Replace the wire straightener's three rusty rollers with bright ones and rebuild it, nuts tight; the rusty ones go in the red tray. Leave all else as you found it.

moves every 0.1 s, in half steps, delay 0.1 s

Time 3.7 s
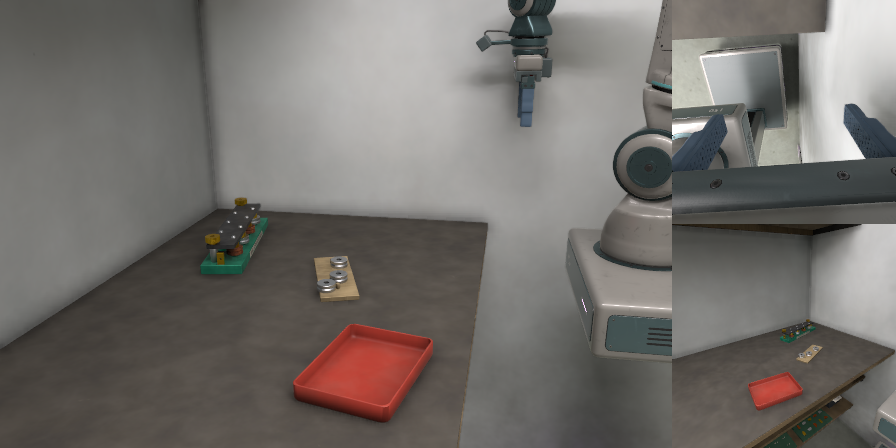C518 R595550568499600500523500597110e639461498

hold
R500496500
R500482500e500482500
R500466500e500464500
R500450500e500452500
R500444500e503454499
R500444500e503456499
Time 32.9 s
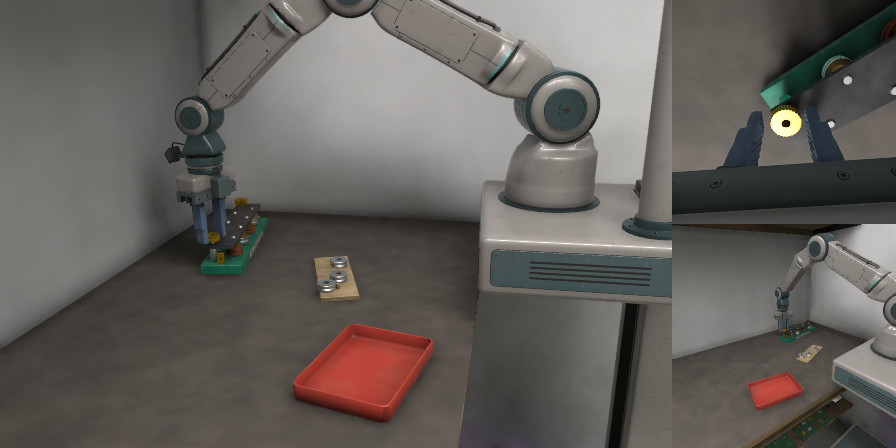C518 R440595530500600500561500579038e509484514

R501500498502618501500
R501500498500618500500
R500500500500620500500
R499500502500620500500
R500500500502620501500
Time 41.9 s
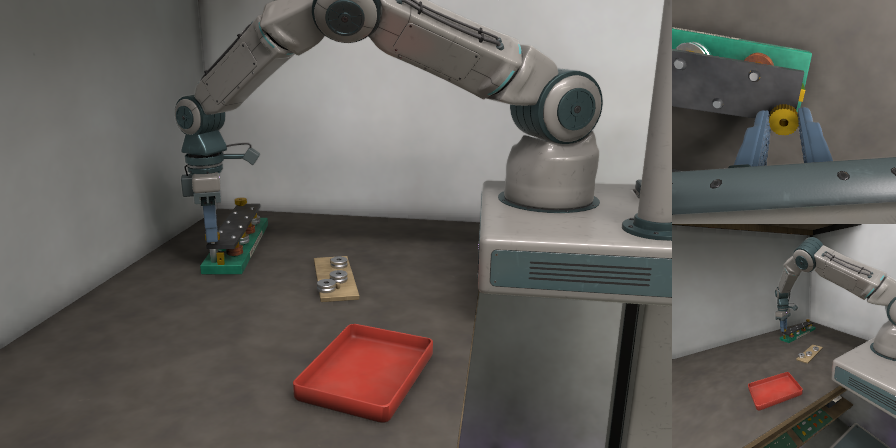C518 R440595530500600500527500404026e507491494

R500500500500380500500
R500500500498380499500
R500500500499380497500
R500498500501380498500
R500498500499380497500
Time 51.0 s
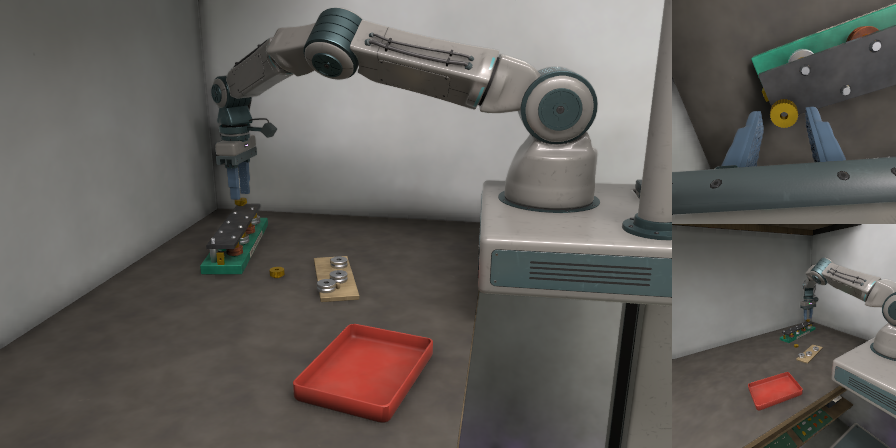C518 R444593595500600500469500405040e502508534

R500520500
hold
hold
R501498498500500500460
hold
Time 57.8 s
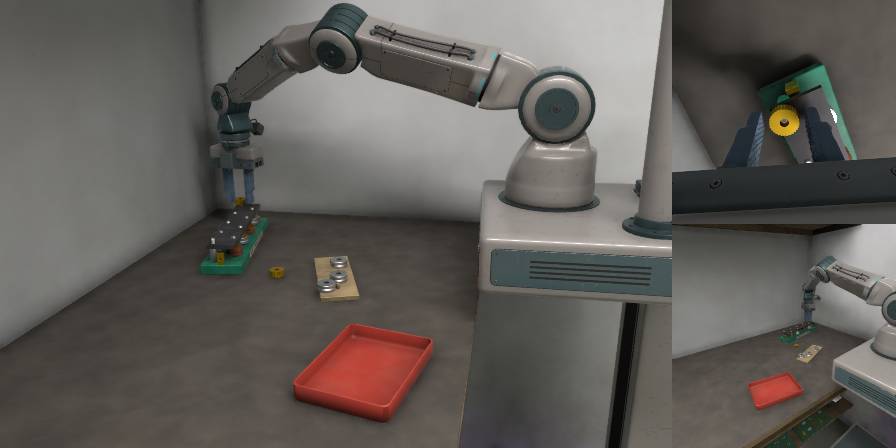C518 R444596594500600500587500451039e504506539

R500500500502620501500
R502500501500620500500
R500500500500620500500e494516481
R500500500502612501500
R500500500502572501500
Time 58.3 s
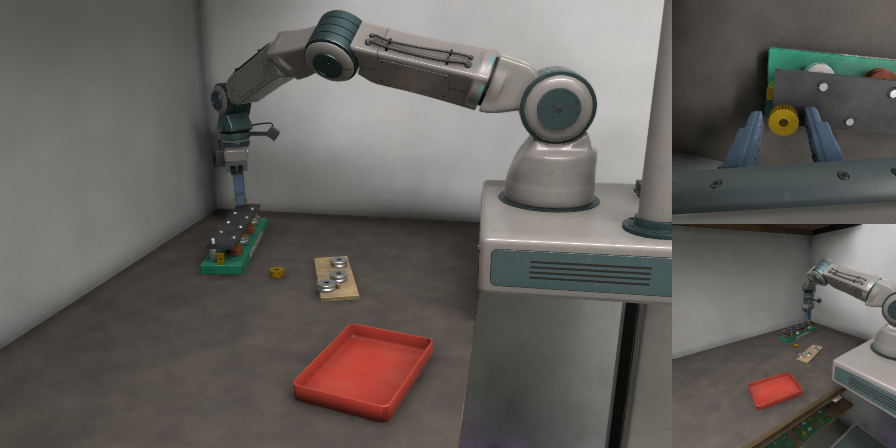C518 R444596595500600500501500400039e502509535

R500500500500530500500
hold
R500500500500500500462
hold
hold
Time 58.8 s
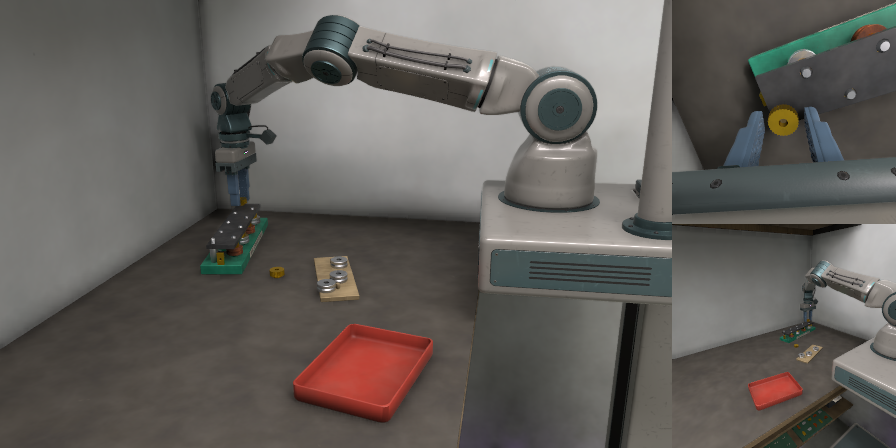C518 R444596595500600500469500405026e502511534

hold
R501498498500492500500
R501498498500454500500
R500498500500410500500
R500498500498386499500
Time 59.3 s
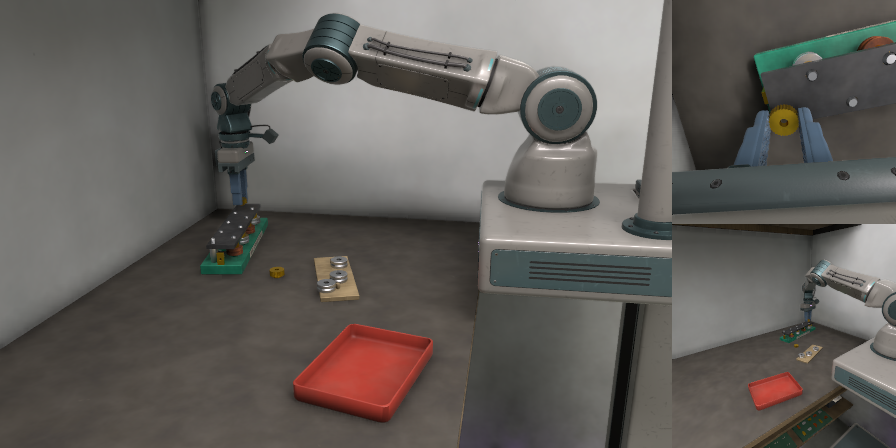C518 R444596595500600500489500401026e502510534

R500498500498380499500
R500498500498380499500e507490513
R500498500498380499500
R500498500499380497500
R500498500499380497500
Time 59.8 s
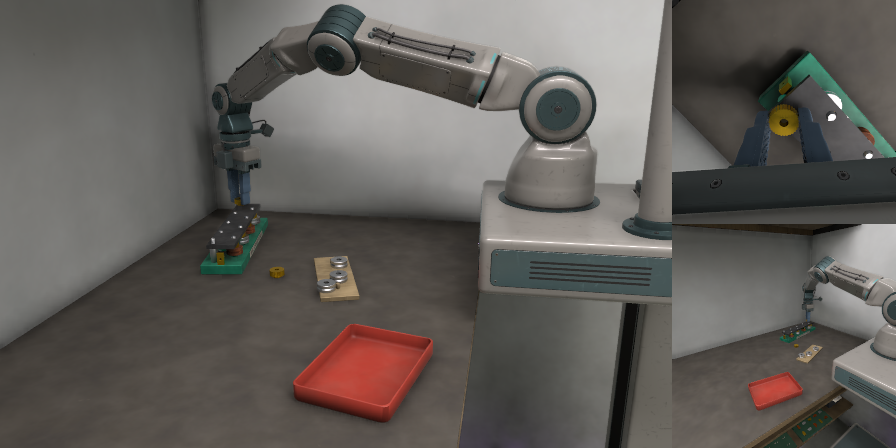C518 R444596594499600500580501440026e504506537

R500496500499380497500
R500496500499380497500
R500496500499380497500
R500496500500380496500
R500496500500380496500
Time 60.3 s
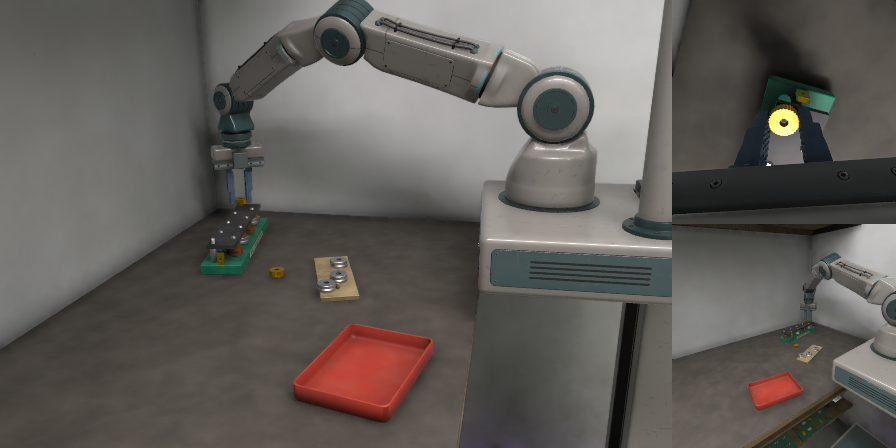C518 R444596594498600500592501540026e507503542

R499496502500380496500e509500513
R499496502502380496500
R499496502502380496500
R497496501502380496500
R497496501504380497500
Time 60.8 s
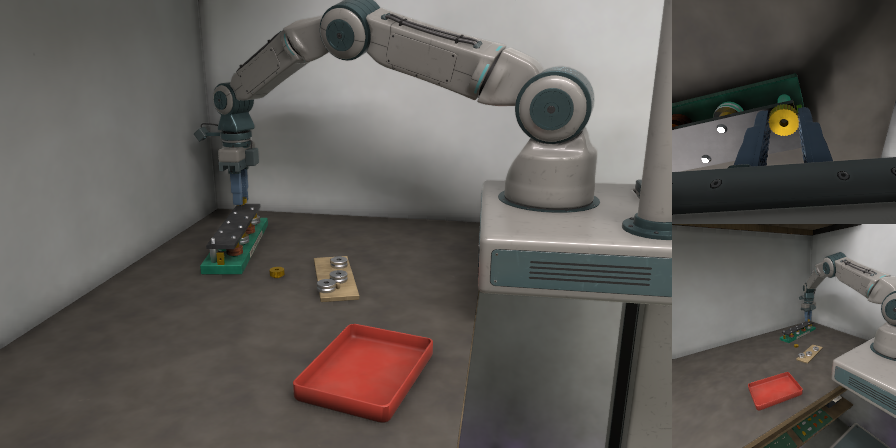C518 R444596594499600499512501599026e510501548

R497494501503380499500
R498494499503380499500
R498494499503380499500
R498494499502380501500
R498494499502382501500
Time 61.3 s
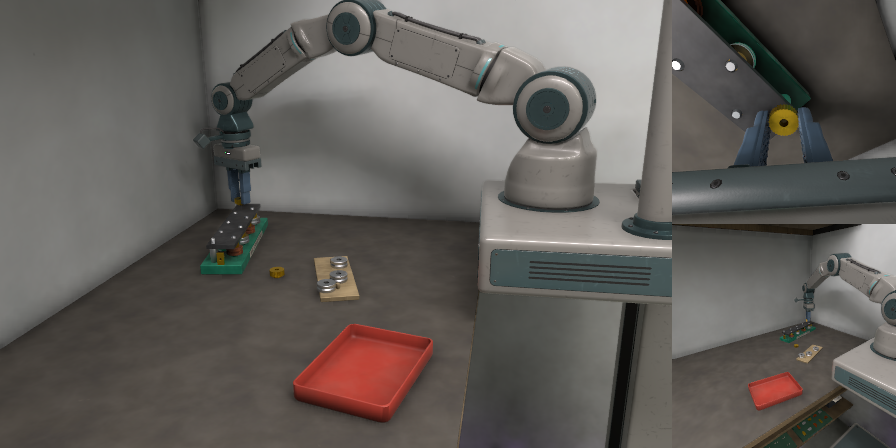C518 R444596595500600499420501560026e513501553

R498494499502382501500
R498494499500380500500
R498494499500380500500
R498494499500380500500
R498494499500388500500e509500513
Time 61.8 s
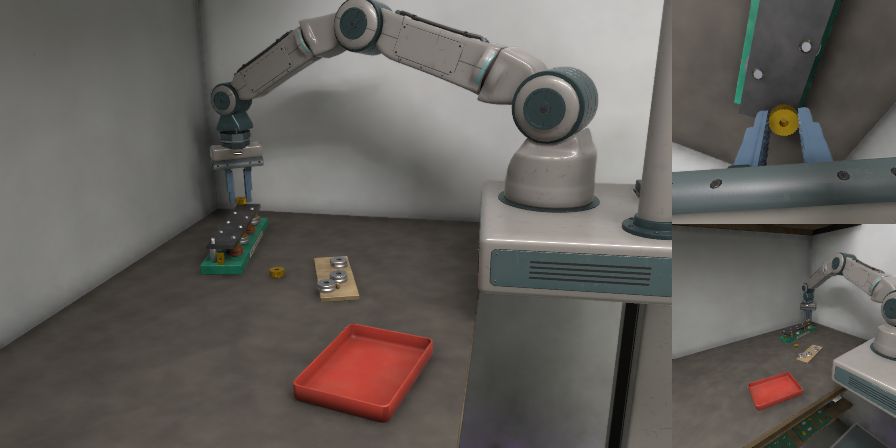C518 R444595595500600500408500461026e516501559

R498494499500426500500
R500494500500470500500
hold
hold
R498496499500500500513
R499498497500508500500
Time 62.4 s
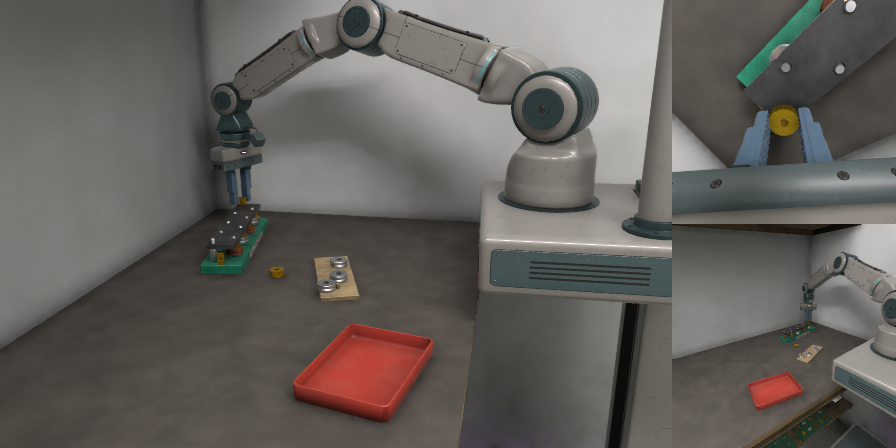C518 R444595595500600500433500426026e517501561

R501500498500548500500
R503504499500590500500
R502502501500614500500
R502502501500618500500
R500500500500620500500
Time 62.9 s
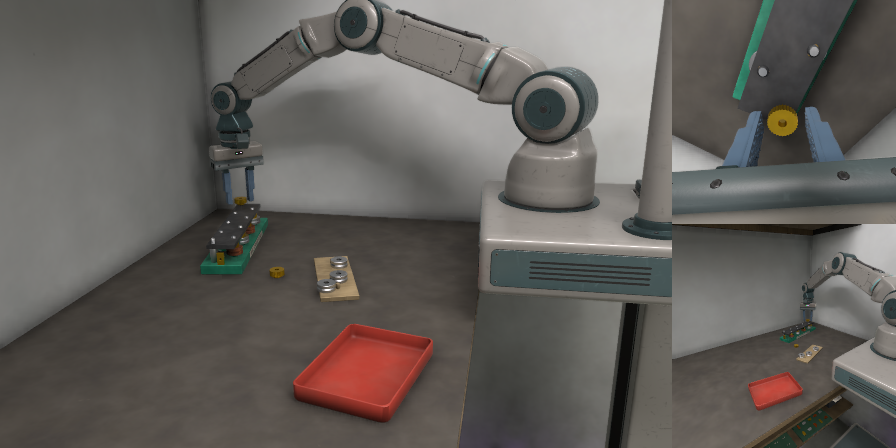C518 R444595594500600500405500468039e516501558

R500500500500620500500
R500500500502620501500
R500500500502620501500
R501500498500620500500
R501500498500620500500
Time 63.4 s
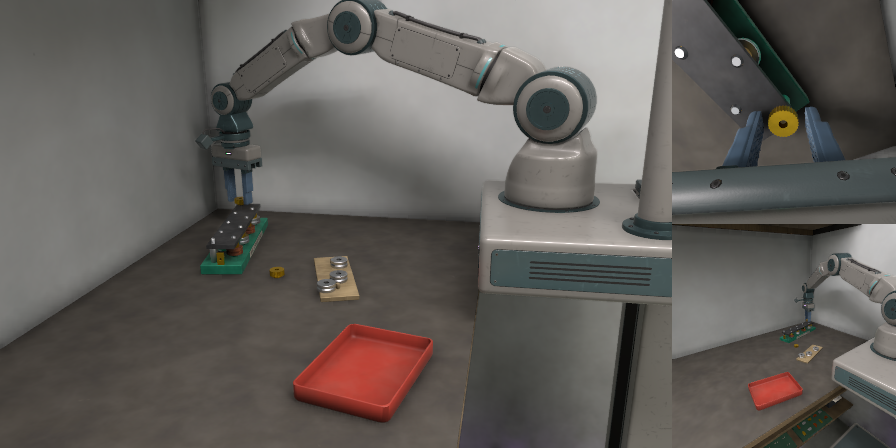C518 R444595595500600500425500566039e513501553

R502500501500620500500
R500498500502620501500e485504472
R500500500502618501500
R501500498500618500500
R502500501500620500500
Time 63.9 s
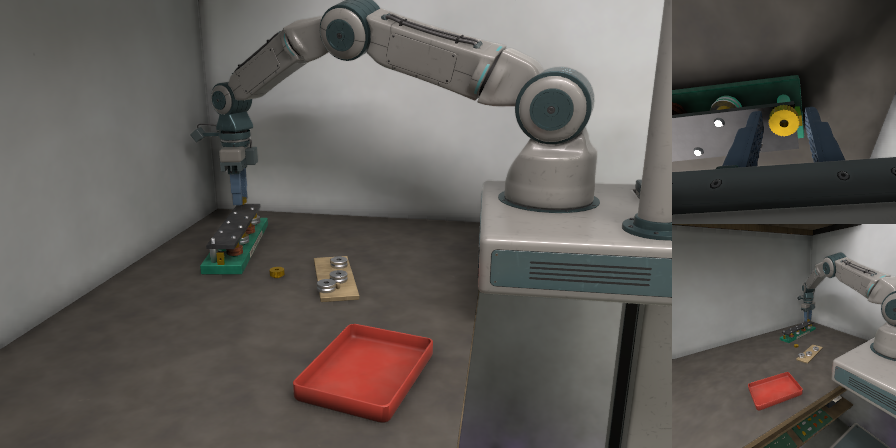C518 R444595594500600500520500598039e509502547

R502500501500620500500
R498500499502620501500
R498500499502620501500
R500500500501620503500
R502500501499618502500
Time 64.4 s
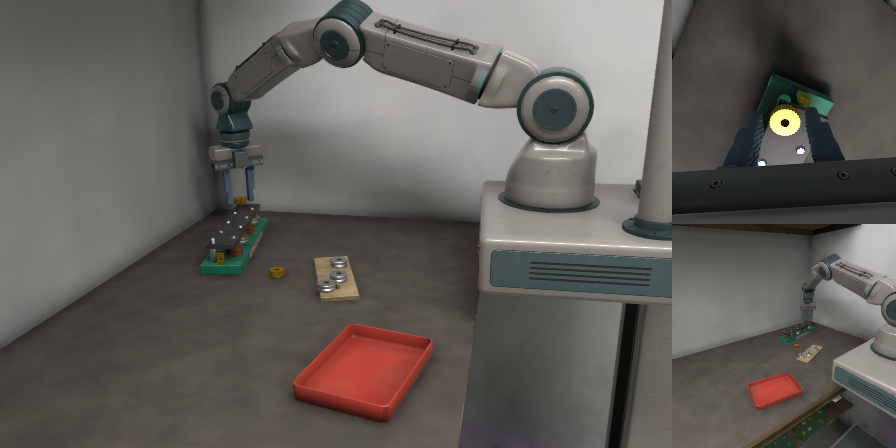C518 R444595594500600500595500532039e507504542

R502500501500618500500
R500500500500620500500
R498500499502620501500e488514476
R500498500502620501500
R500500500500620500500
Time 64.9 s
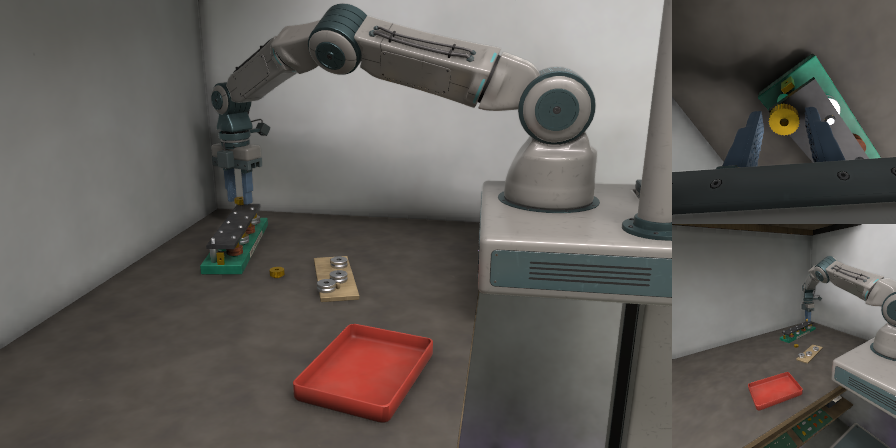C518 R444595595500600500575500434039e504506538

R500500500500620500500
R500500500502620501500
R500500500502612501500
R502500501500572500500
R502500501500530500500
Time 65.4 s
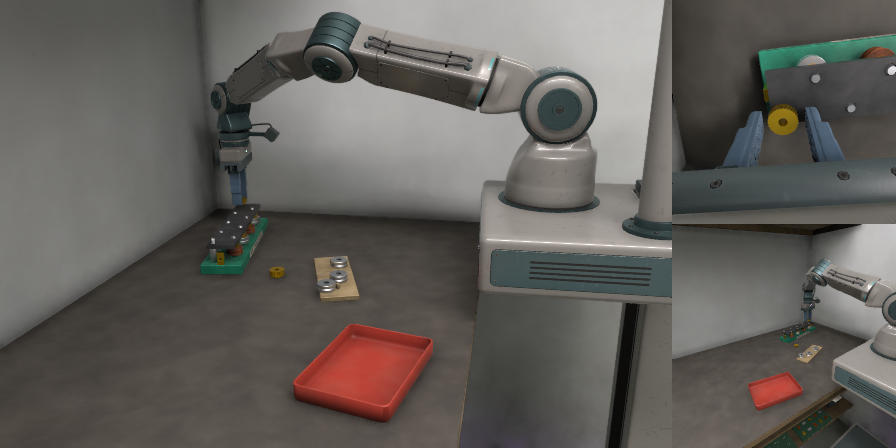C518 R444595594500600500482500402039e502510534

hold
R499500497500500500461
hold
hold
hold
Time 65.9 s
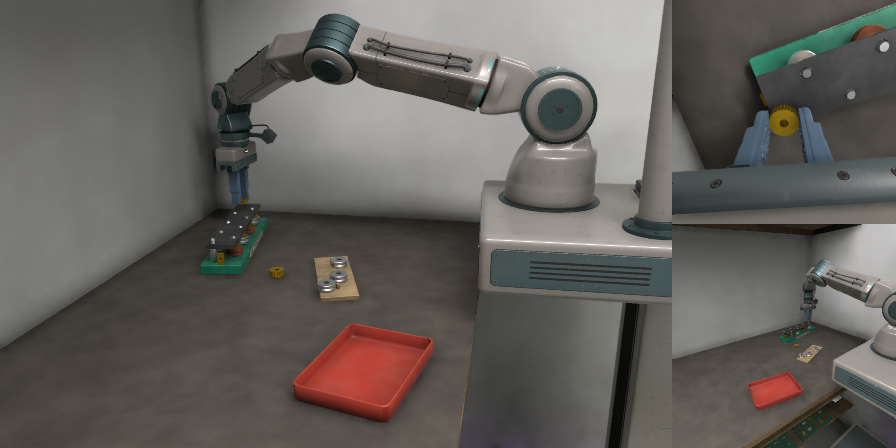C518 R444595595500600500469500405026e502510534

R500500500500492500500
R500500500500452500500
R500500500500410500500e504492506
R500500500498386499500
R500498500498382499500
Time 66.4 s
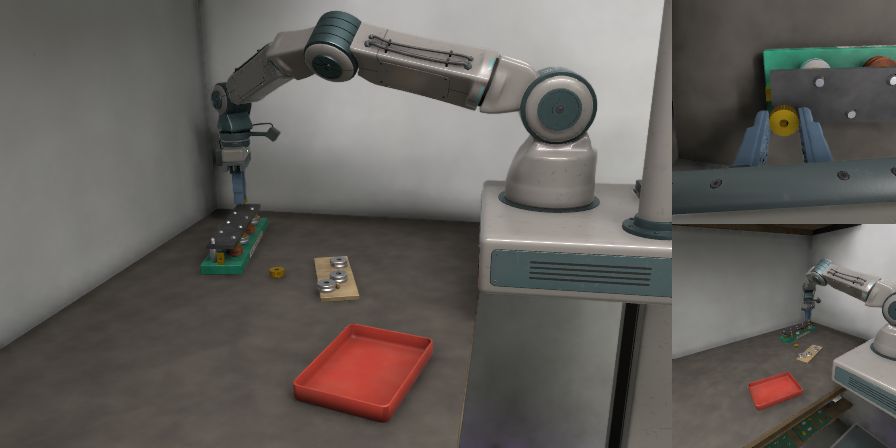C518 R444595595500600500509500400026e502509535

R500498500498380499500
R500498500498380499500
R498498499498380499500
R498498499499380497500
R499498497499380497500e507494513
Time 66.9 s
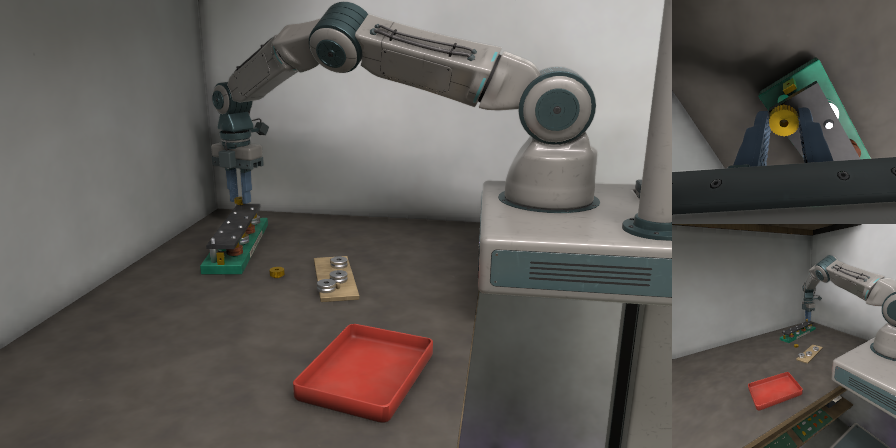C518 R444595595499600500591501458026e505505539

R500498500499380497500
R500498500499380497500
R500498500499380497500
R500498500499380497500
R501496498502380496500
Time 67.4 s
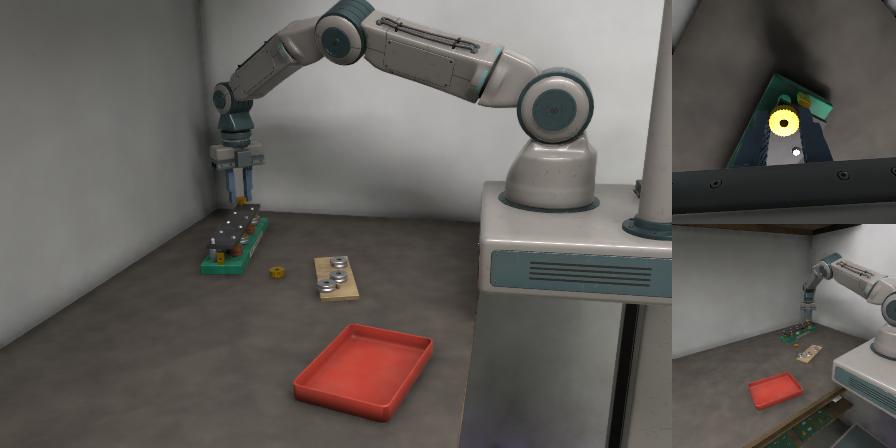C518 R444595595499600500582501558026e507503543

R501496498502380496500
R500496500502382496500
R500496500502382496500
R500496500502380496500e507498513
R500496500503380499500
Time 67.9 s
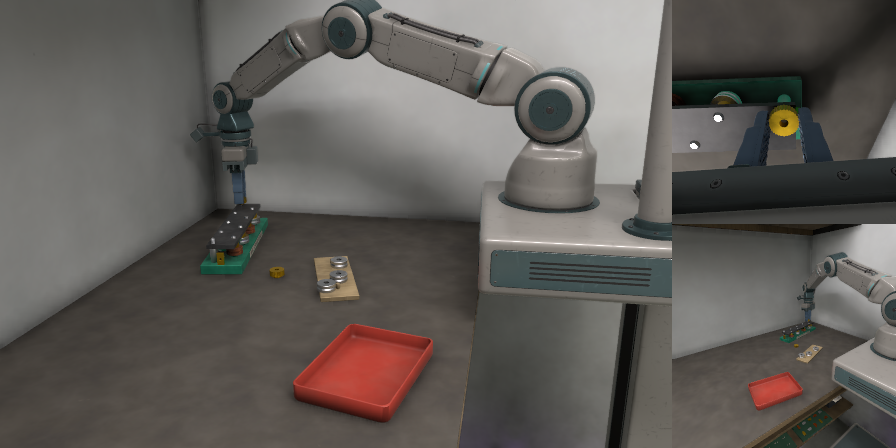C518 R444595594499600499491501600026e511501549

R500496500503380499500
R500496500503380499500
R500496500502380501500
R500496500500380500500
R500496500500380500500
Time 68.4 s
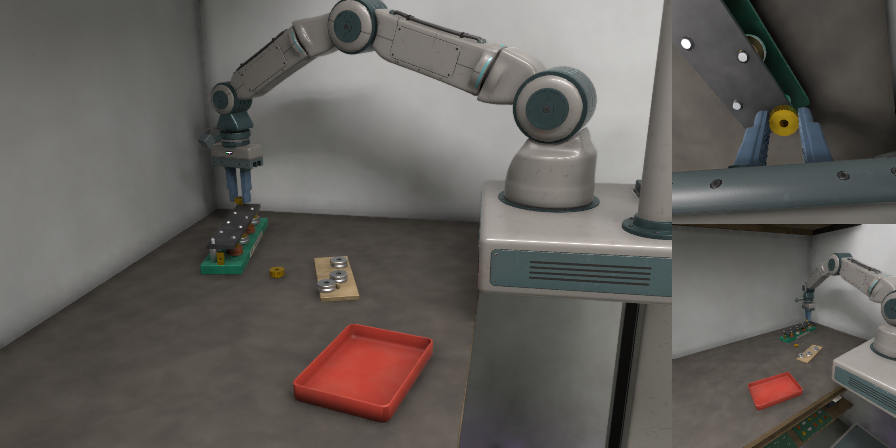C518 R444595594500600499409500542026e513500554

R500496500500382500500
R498494499500382500500
R498494499500380500500
R498494499500388500500
R498494499500426500500
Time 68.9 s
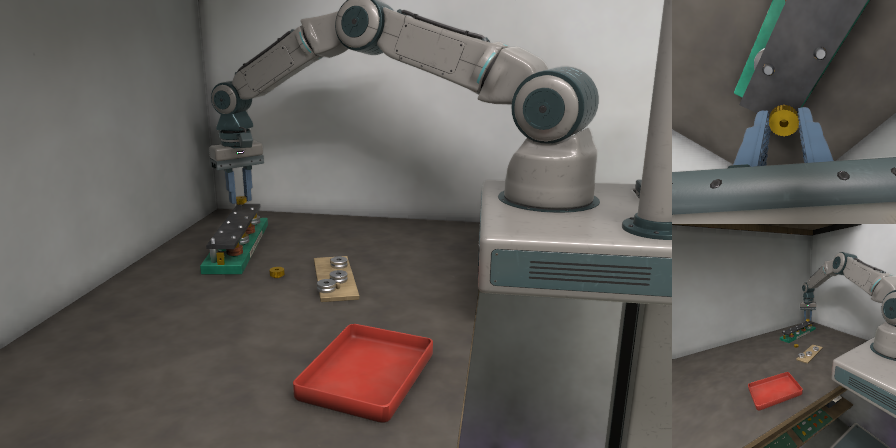C518 R444595594500600500418500443026e517501560

hold
hold
hold
R498496499500500500512
R498498499500508500500
R500500500500548500500e490498484
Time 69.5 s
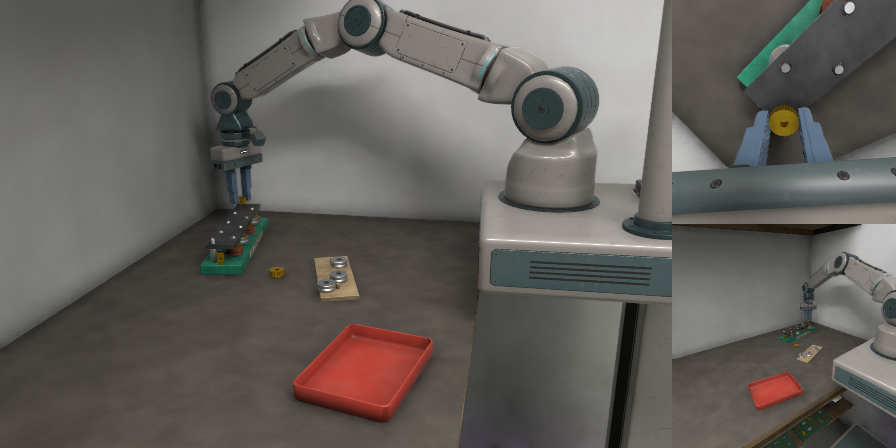C518 R444595594500600500433500426035e518501561

R503506499500590500500
R500502500500614500500
R500500500500620500500
R502500501500620500500
R501500498500620500500
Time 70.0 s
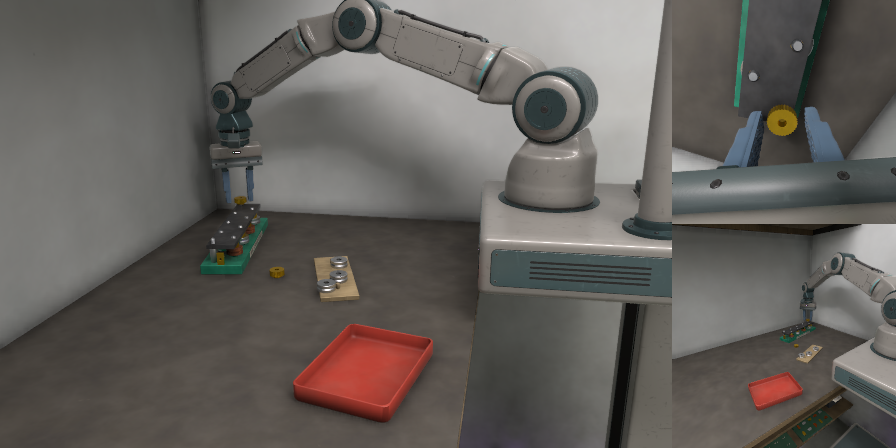C518 R444595594500600500401500489038e515501557

R502500501502620501500
R500500500502620501500
R500500500500620500500
R501500498500620500500
R500502500500618500500
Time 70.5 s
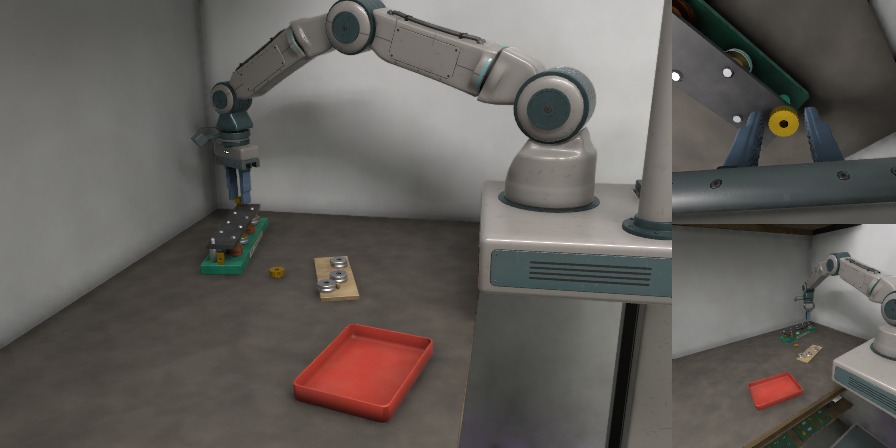C518 R444595594500600500441500580038e512500552

R500500500500618500500
R500500500500620500500
R502500501500620500500
R501500498502620501500e485506472
R500500500502620501500
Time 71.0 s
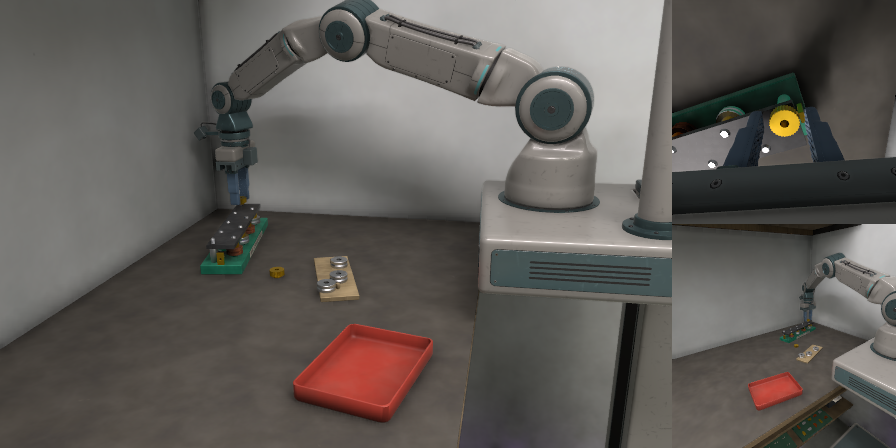C518 R444595594500600500540500592038e509502547

R498500499502620501500
R500500500500618500500
R502498501499618502500
R500500500499620502500
R500500500502620501500
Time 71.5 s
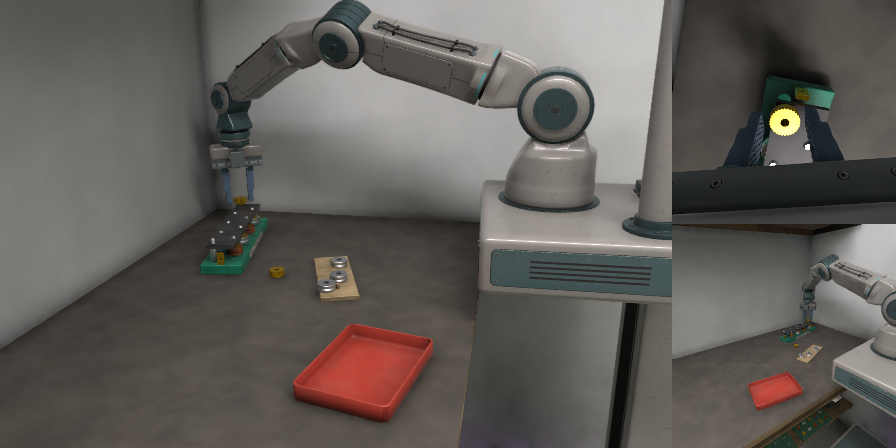C518 R444595594500600500599500512038e506504541

R500502500500620500500
R501500498500620500500
R502500501500620500500
R500500500502618501500e488516476
R500500500502620501500
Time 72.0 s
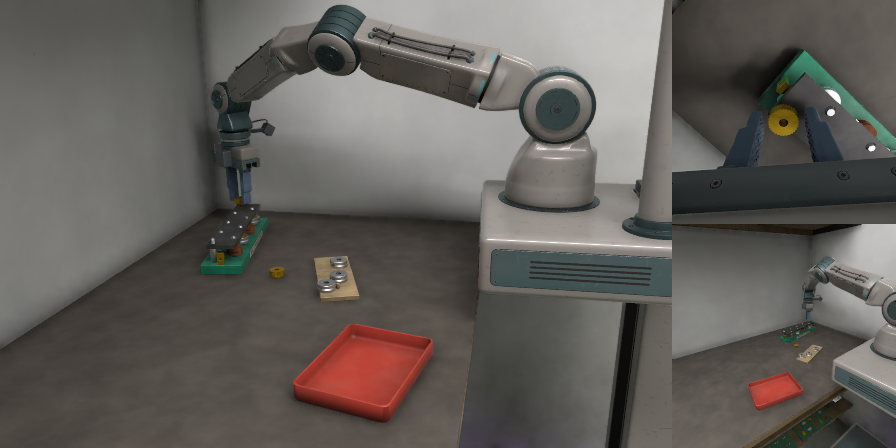C518 R444595594500600499560500420038e504507537

R500500500502620501500
R500500500500612500500
R500500500500572500500
R500498500500530500500
hold
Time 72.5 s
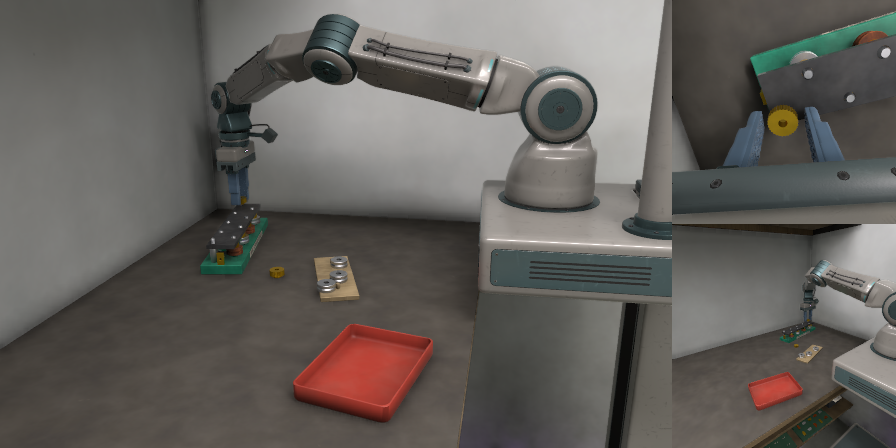C518 R444595594500600500471500404038e502510534

R500500500500500500462
hold
hold
hold
R500500500500492500500
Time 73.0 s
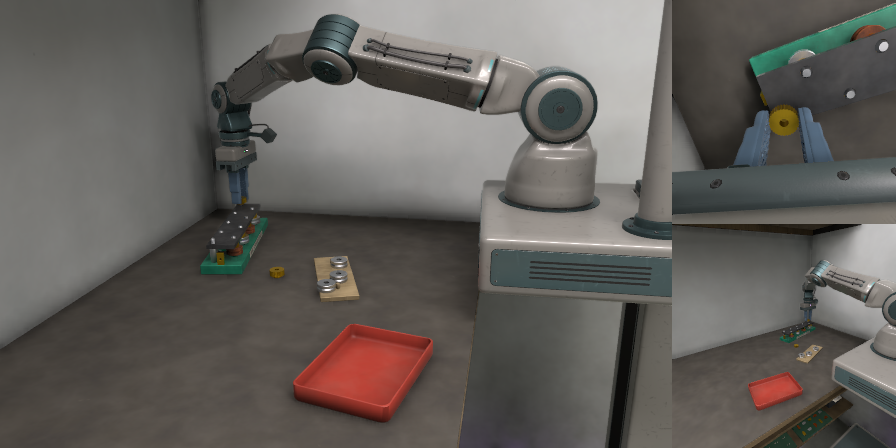C518 R444595595500600500469500405026e502510534

R500500500500454500500
R500500500500410500500
R500500500500386500500
R500500500500380500500
R500500500498380499500
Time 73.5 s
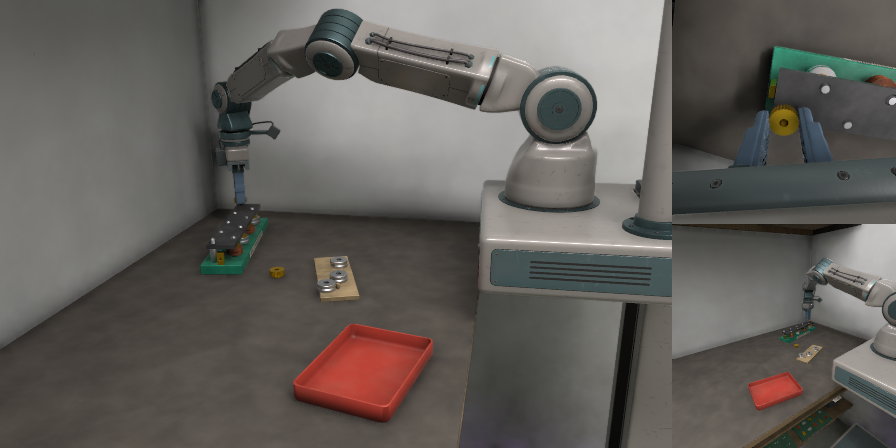C518 R444595595500600500530500404026e503508535

R500500500498380499500e508492511
R500500500500380500500
R500498500501380498500
R498498499499380497500
R498498499499382497500
